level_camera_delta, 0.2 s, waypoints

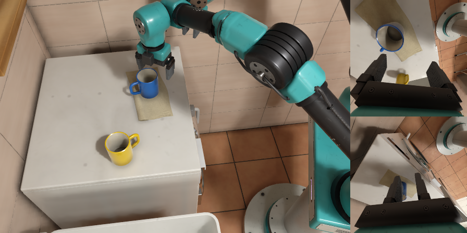R 40 710 903, -1 100 1, 89 1 -46, 31. L -82 728 734, 0 100 -1, 89 0 -46, 94. Camera 898, -2 80 59, 100 3 0

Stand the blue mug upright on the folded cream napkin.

done
